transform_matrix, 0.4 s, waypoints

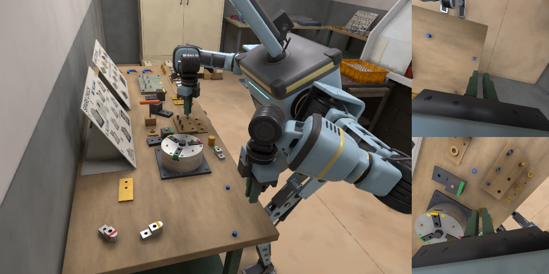R 407 -138 139, 0 0 -100, -68 -73 0, 9. L 379 427 182, -1 0 -100, 1 100 0, 12. Base. Camera 672 862 661, -29 -80 -53, -95 29 8
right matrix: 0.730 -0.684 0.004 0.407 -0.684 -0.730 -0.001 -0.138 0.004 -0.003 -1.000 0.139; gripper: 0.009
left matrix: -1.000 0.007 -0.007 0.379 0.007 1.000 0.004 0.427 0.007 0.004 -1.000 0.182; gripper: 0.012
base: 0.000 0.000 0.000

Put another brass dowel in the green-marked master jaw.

right matrix: 0.540 -0.842 0.007 0.464 -0.842 -0.540 0.004 0.005 0.001 -0.007 -1.000 0.153; gripper: 0.006
left matrix: -1.000 0.007 -0.007 0.379 0.007 1.000 0.003 0.427 0.007 0.003 -1.000 0.182
